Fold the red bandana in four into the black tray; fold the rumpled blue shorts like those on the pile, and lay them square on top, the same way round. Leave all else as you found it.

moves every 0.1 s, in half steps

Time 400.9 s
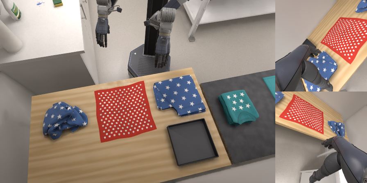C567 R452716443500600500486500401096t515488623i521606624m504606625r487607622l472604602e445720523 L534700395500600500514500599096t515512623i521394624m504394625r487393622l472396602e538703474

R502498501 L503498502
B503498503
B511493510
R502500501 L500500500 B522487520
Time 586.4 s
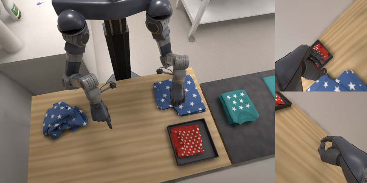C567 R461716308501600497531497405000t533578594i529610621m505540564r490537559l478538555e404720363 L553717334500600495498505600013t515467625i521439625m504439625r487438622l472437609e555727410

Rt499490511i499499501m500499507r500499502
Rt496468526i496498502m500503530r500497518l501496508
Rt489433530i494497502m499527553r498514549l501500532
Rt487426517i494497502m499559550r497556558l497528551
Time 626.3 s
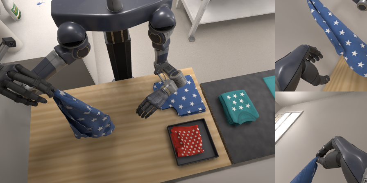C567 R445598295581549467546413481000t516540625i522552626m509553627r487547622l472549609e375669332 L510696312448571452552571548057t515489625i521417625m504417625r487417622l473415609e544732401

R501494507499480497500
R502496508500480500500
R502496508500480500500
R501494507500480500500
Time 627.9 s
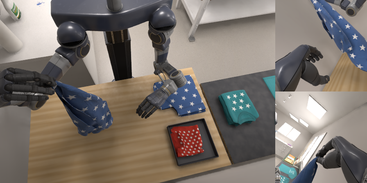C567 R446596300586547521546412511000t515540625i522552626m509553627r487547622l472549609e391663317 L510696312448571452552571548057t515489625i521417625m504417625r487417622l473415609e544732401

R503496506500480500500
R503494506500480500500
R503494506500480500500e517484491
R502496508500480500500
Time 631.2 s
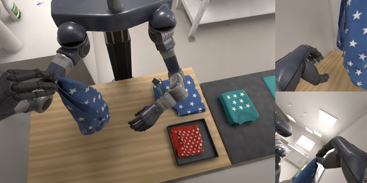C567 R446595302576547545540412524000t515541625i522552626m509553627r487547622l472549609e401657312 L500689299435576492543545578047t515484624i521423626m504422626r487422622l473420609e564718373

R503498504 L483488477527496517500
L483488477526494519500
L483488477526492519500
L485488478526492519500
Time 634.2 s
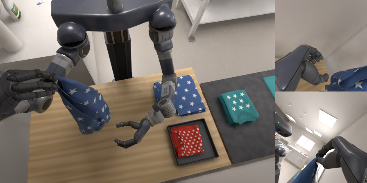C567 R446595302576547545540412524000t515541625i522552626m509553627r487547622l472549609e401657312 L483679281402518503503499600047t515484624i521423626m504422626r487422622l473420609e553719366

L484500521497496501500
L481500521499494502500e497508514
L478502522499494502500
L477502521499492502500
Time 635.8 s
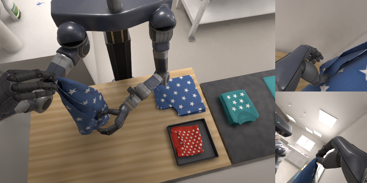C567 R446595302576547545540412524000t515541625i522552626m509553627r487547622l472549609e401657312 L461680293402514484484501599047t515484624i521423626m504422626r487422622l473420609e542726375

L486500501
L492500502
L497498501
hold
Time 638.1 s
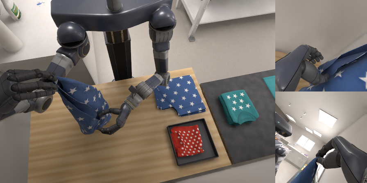C567 R446595302576547545540412524000t515541625i522552626m509553627r487547622l472549609e401657312 L464678293402514485484499599047t515484624i521423626m504422626r487422622l473420609e542726374

L516482500
L515482497
L512482495
L507486495
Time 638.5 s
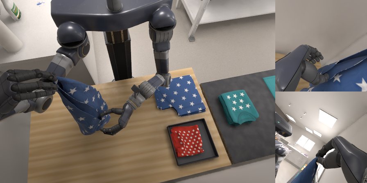C567 R446595302576547545540412524000t515541625i522552626m509553627r487547622l472549609e401657312 L467674292402514485484499599047t515484624i521423626m504422626r487422622l473420609e543724371

L505490498
L504492500
L502494501
hold
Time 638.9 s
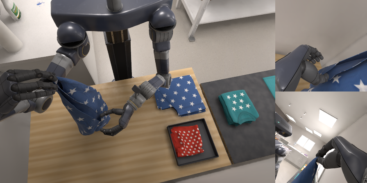C567 R446595302576547545540412524000t515541625i522552626m509553627r487547622l472549609e401657312 L467673291402514485484499599047t515484624i521423626m504422626r487422622l473420609e544723370

hold
hold
hold
hold
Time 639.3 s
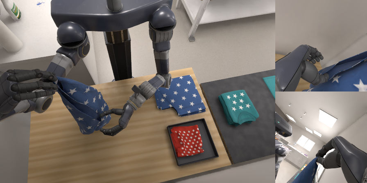C567 R446595302576547545540412524000t515541625i522552626m509553627r487547622l472549609e401657312 L467673291402514485484499599047t515484624i521423626m504422626r487422622l473420609e544723370

hold
hold
hold
hold
hold
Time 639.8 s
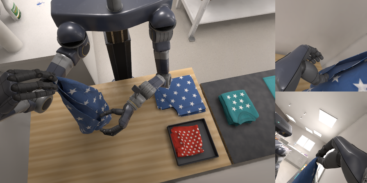C567 R446595302576547545540412524000t515541625i522552626m509553627r487547622l472549609e401657312 L467673291402514485484499599047t515484624i521423626m504422626r487422622l473420609e544723370

hold
hold
hold
hold
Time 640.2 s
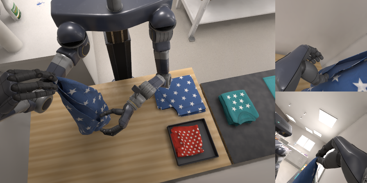C567 R446595302576547545540412524000t515541625i522552626m509553627r487547622l472549609e401657312 L467673291402514485484499599047t515484624i521423626m504422626r487422622l473420609e544723370

hold
hold
hold
hold
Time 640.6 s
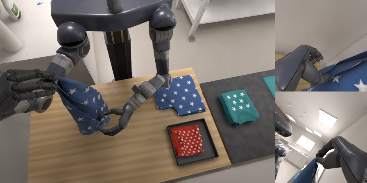C567 R446595302576547545540412524000t515541625i522552626m509553627r487547622l472549609e401657312 L467673291402514485484499599047t515484624i521423626m504422626r487422622l473420609e544723370

hold
L501498503
L497498501
L494498499
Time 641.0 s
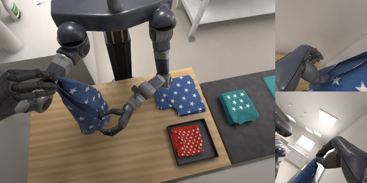C567 R446595302576547545540412524000t515541625i522552626m509553627r487547622l472549609e401657312 L466673291402514485484499599047t515484624i521423626m504422626r487422622l473420609e544723369

L492498498499498502500
L490498497
L487500495
L486500492
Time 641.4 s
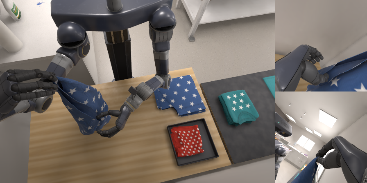C567 R446595302576547545540412524000t515541625i522552626m509553627r487547622l472549609e401657312 L463673289402514484484500599047t515484624i521423626m504422626r487422622l473420609e542723368

L488500493
L490502494
L490504494
L491508495
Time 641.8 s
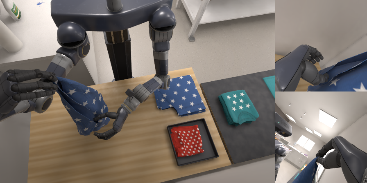C567 R446595302576547545540412524000t515541625i522552626m509553627r487547622l472549609e401657312 L461673287402514484484500599047t515484624i521423626m504422626r487422622l473420609e541722367

L493512496
L496514500
L496514503
L498514503e507502504
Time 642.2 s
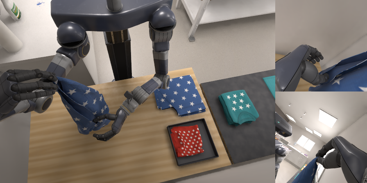C567 R446595302576547545540412524000t515541625i522552626m509553627r487547622l472549609e401657312 L459677286402514484484500599047t515484624i521423626m504422626r487422622l473420609e541723368

L501512503
L503508502
L501504503
hold
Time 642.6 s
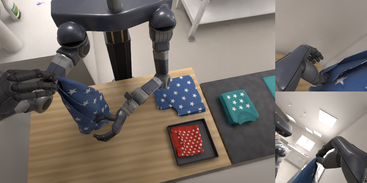C567 R446595302576547545540412524000t515541625i522552626m509553627r487547622l472549609e401657312 L459679286402514484484500599047t515484624i521423626m504422626r487422622l473420609e542723369

hold
hold
L503498504
hold
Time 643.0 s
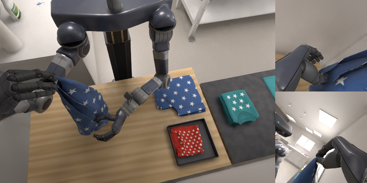C567 R446595302576547545540412524000t515541625i522552626m509553627r487547622l472549609e401657312 L459679286402514484484500599047t515484624i521423626m504422626r487422622l473420609e542723369

hold
hold
hold
hold
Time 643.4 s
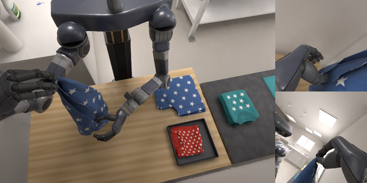C567 R446595302576547545540412524000t515541625i522552626m509553627r487547622l472549609e401657312 L459679286402514484484500599047t515484624i521423626m504422626r487422622l473420609e542723369

hold
hold
hold
hold
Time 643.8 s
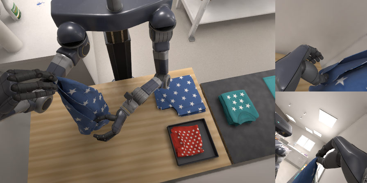C567 R446595302576547545540412524000t515541625i522552626m509553627r487547622l472549609e401657312 L459679286402514484484500599047t515484624i521423626m504422626r487422622l473420609e542723369

hold
hold
hold
hold
L500500504t500498500i500502500m500502500r500502500l500501500
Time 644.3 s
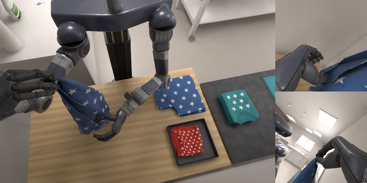C567 R446595302576547545540412524000t515541625i522552626m509553627r487547622l472549609e401657312 L459679286402514484484500599047t515484624i521423626m504422626r487422622l473420609e542723369

L499500506t500495500i500506500m500506500r500505500l500504500
L498500508r500505500
L497500510t500496500i500506500m500506500r500506500l500504500
L497500510t500496500i500506500m500506500r500506500l500504500
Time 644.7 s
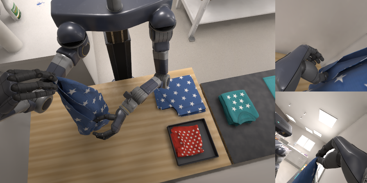C567 R446595302576547545540412524000t515541625i522552626m509553627r487547622l472549609e401657312 L458679287402514484484500599034t515479624i521430626m504429626r487429622l472424609e541723369

L498500508i500506500m500506500r500506500l500504500
L499502506t500496500i500506500m500506500r500506500l500504500
L499502506t500496500i500506500m500506500r500506500l500505500
L498500508t500496500i500506500m500506500r500506500l500505500
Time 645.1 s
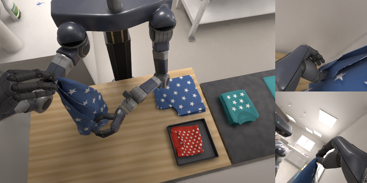C567 R446595302576547545540412524000t515541625i522552626m509553627r487547622l472549609e401657312 L458680288402514484483500599022t515474624i521438626m504437626r487436622l472430609e541724370

L498500508t500496500i500507500m500506500r500506500l500505500
L499500506t500496500i500507500m500506500r500506500l500505500
L499500506t500495500i500507499m500506499r500506500l500506500
Lt500495500i500507499m500506499r500506499l500506500
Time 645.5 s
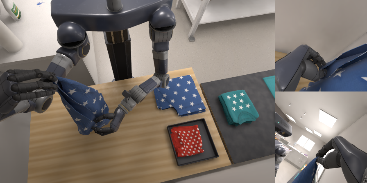C567 R446595302576547545540412524000t515541625i522552626m509553627r487547622l472549609e401657312 L457680289402514484484500599008t515469624i521446625m504445625r487444622l472437609e540724371

L500498504t500495500i500506500m500505500r500506499l500506500
Lt500495500i500505499m500505500r500506500l500506500
Lt500495500i500504499m500505500r500505500l500506500
Lt499495500m500505500r500504500l501506500
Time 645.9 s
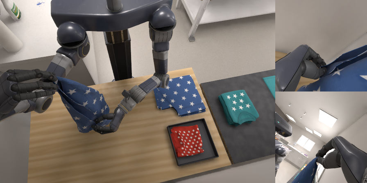C567 R446595302576547545540412524000t515541625i522552626m509553627r487547622l472549609e401657312 L457680289402514484484500599000t515465625i521450625m504451625r487451622l472445610e540724371

Lt500494500l501506500
Lt500493499l500505500
Lt500491499
Lt501481493i499509497m501505497
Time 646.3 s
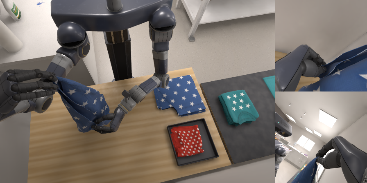C567 R446595302576547545540412524000t515541625i522552626m509553627r487547622l472549609e401657312 L457680289402514484484500599000t515462626i522449626m504452626r487453622l472451610e540724371

Lt503467484i498517492m501509494
Lt506457474i496524488m501513492
hold
Lm502512493
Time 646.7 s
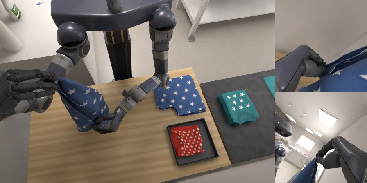C567 R446595302576547545540412524000t515541625i522552626m509553627r487547622l472549609e401657312 L457680289402514484484500599000t515460625i522449626m505452626r487453622l472451610e540724371

hold
hold
hold
hold
hold
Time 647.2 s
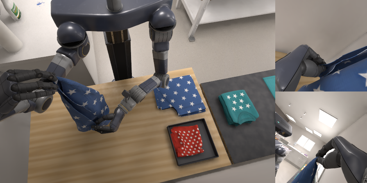C567 R446595302576547545540412524000t515541625i522552626m509553627r487547622l472549609e401657312 L457680289402514484484500599000t515459625i522449626m504453626r487453622l472451610e540724371

hold
hold
hold
hold
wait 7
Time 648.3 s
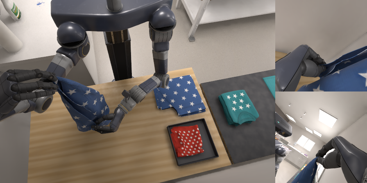C567 R446595302576547545540412524000t515541625i522552626m509553627r487547622l472549609e401657312 L457680289402514484484500599000t515459625i522449626m504453626r487453622l472451610e540724371

hold
hold
hold
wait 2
R501498503500502500500 L504498505497502496500
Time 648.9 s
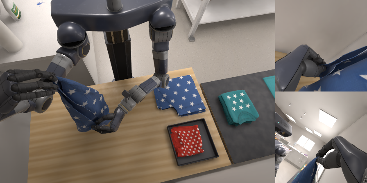C567 R446595302576547545540412524000t515541625i522552626m509553627r487547622l472549609e401657312 L457680289402514484484500599000t515459625i522449626m504453626r487453622l472451610e540724371

R498498499499506502500 L510496506497502494500
R496500495499510502500 L515492506497502489500
R493500492499512502500 L521490507497504485500
R491500491498518503500 L527486508495504481500
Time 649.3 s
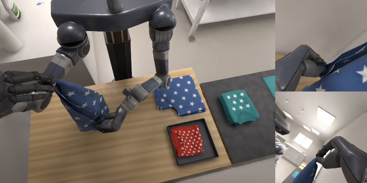C567 R445595300578548540543412521000t515541625i522552626m509553627r487547622l472549609e399657313 L460679290403521485486503599000t515459625i522449626m504453626r487453622l472451610e542723369

R491498488497522505500 L534484510494504478500
R486498488497522505500 L537480512492504477500
R485496489498524503500 L542478510492504477500
R485496489498524503500e470496517 L543474508489504478500
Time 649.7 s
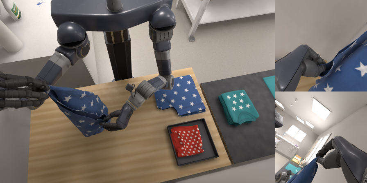C567 R442595296582551525549414515000t515541625i522552626m509553627r487547622l472549609e393656316 L468676291408537487490510599000t515459624i522449626m504453626r487453622l472451610e547719364

R483496490498524503500e469494519 L547468506489502478500
R483496490499524506500 L547466506488502480500i496525487
R484494491499524506500 L545466505488502480500
R487494490500524504500 L545464505488500480500
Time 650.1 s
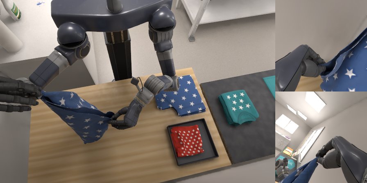C567 R438595292583555510554416506000t515541625i522552626m509553627r487547622l472549609e387655320 L478670292415550484494520598000t515459624i522449626m504453625r487453622l472451610e554714359

R487498490500526504500 L545466505488500480500t506459476
R487500490500526504500 L543466506488500480500e533462482
R487502490500524504500 L542464507488500480500e535460483
R490506490500524504500 L540464506488500480500
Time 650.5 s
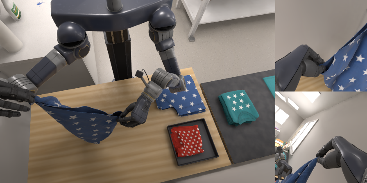C567 R435596288582557494557418496000t515541625i522552626m509553627r487547622l472549609e381656324 L487663292424561479497529596000t515459624i522449626m504453625r487453622l472451610e561706354

R491508488500524504500 L540464506487498481500
R491510488500524504500 L540462506486496481500
R492512489501524503500 L537460507486496481500
R491514491503524504500e477514524 L534460505486496481500
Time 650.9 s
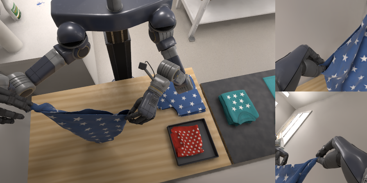C567 R432599284578560479558420485000t515541625i522552626m509553627r487547622l472549609e377658328 L496655293434569471500539592000t515459624i522449626m504453625r487453622l472451610e567697351

R491514491502524505500e476508526 L531462506486496481500
R491514491502524505500 L529462505486496481500
R494514490503524504500 L527462506486494481500
R494516490501524503500 L525462505486494481500
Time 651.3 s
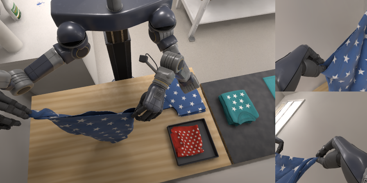C567 R430603281571563467557422473000t515541625i522552626m509553627r487547622l472549609e373661333 L502647293446575461503548588000t515459624i522449626m504453625r487453622l472451610e571689348

R496518491500522504500 L525462505485494482500
R495520493502522505500 L523464504485492482500
R497522494503522504500 L519464506485492482500
R498524495503524504500 L517464507485492482500
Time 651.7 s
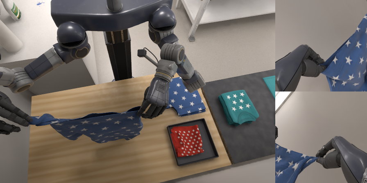C567 R429608278562565456554424463000t515541625i522552626m509553627r487547622l472549609e370664338 L507639293459576450506557582000t515458624i522449626m504453625r487453622l472451610e574680346

R498524495503524504500 L515464506485490482500e518460496
R499526497503524504500e482506529 L515462506485490482500
R501528498503524504500 L514462508486488483500
R501530498504524505500 L511464509486488483500
